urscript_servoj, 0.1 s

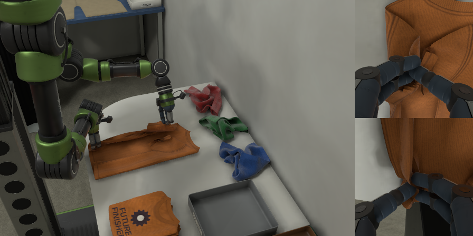R joints -69 -16 97 21 -47 145, 173 91 38, 1 -3 -100, 7 -100 3, 0, tips 0 -6 142, 12 6 144, -12 7 144. L joints -9 3 85 40 -79 99, 480 87 82, 1 0 -100, 8 -100 0, 0, tips 0 3 141, 12 -1 143, -12 -7 145. Torso joints 765. Base. Camera 147 -1087 1152, 23 72 -65, 95 -30 0
servoj([-1.2035, -0.2763, 1.6850, 0.3638, -0.8199, 2.5316]) # right
rq_move(255) # right
set_thumb([0.000, -0.006, 0.142]) # right
set_index([0.012, 0.006, 0.144]) # right
set_middle([-0.012, 0.007, 0.144]) # right
servoj([-0.1591, 0.0490, 1.4886, 0.6899, -1.3850, 1.7304]) # left
rq_move(255) # left
set_thumb([0.000, 0.003, 0.141]) # left
set_index([0.012, -0.001, 0.143]) # left
set_middle([-0.012, -0.007, 0.145]) # left
set_torso([0.765])
set_base([0.000, 0.000, 0.0000])

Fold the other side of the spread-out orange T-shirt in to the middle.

servoj([-1.1871, -0.2967, 1.6864, 0.3795, -0.7965, 2.5188]) # right
set_thumb([0.000, 0.017, 0.128]) # right
set_index([0.012, -0.012, 0.134]) # right
set_middle([-0.012, -0.012, 0.134]) # right
servoj([-0.2192, 0.0780, 1.4082, 0.6925, -1.3191, 1.7310]) # left
set_thumb([0.000, -0.018, 0.128]) # left
set_index([0.012, 0.014, 0.134]) # left
set_middle([-0.012, 0.014, 0.134]) # left
set_base([0.000, 0.000, -0.0002])
